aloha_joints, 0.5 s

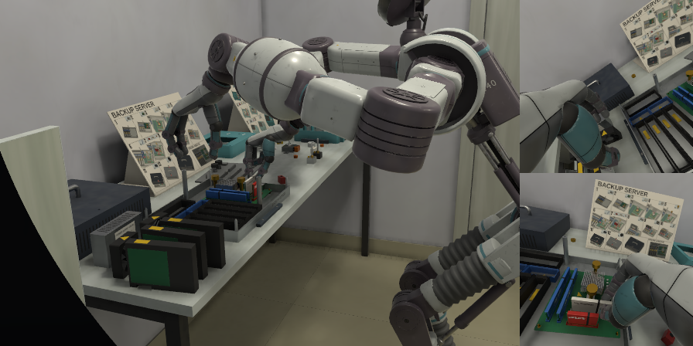R joints 128 24 -108 130 40 -83 135, 596 111 850, 10 33 -94, 97 -23 2, 0, tips 21 46 152, 25 72 155, 8 55 79. L joints 141 93 -94 127 77 -71 35, 591 459 1016, 1 0 -100, -100 1 -1, 63, tips 22 -17 153, 30 -99 154, 6 -100 154. Torso joints 338. Base. Camera -33 1528 1325, 38 -88 -29, -92 -39 -4
[2.469, 1.632, -1.641, 2.208, 1.340, -1.234, 0.608, 0.53, 0.022, -0.017, 0.153, 0.030, -0.099, 0.154, 0.006, -0.100, 0.154, 2.229, 0.418, -1.881, 2.263, 0.693, -1.443, 2.354, 0.00, 0.021, 0.046, 0.152, 0.025, 0.072, 0.155, 0.008, 0.055, 0.079, 0.338, 0.000, 0.000, 0.000]

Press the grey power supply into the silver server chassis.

[2.468, 1.632, -1.642, 2.208, 1.340, -1.232, 0.608, 0.53, 0.021, -0.017, 0.153, 0.031, -0.099, 0.154, 0.006, -0.100, 0.154, 2.257, 0.423, -1.858, 2.272, 0.734, -1.448, 2.343, 0.00, 0.021, 0.044, 0.152, 0.024, 0.072, 0.154, 0.008, 0.056, 0.079, 0.339, 0.000, 0.000, 0.000]
